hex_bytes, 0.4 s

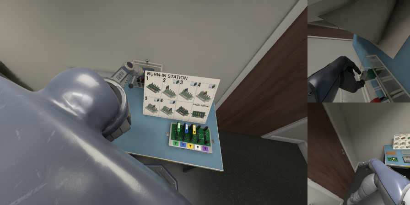R 555 136 -101, 7 67 74, 99 4 -14, 96, tips 15 -12 123, 21 106 124, 4 106 125, -13 107 122, -28 104 102. L -19 627 653, 17 76 63, -97 0 25, 9, tips 15 -30 124, 16 -64 126, 6 -44 74, -10 -40 66, -21 -39 60. Base. Head 45 56. Camera 722, 0 83 56, 100 0 0

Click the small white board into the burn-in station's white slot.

80080080080080080000080080080080080080080080080080080080080080080084180584B800800800E83800800800800800800800800800800800800800800800800800800800800
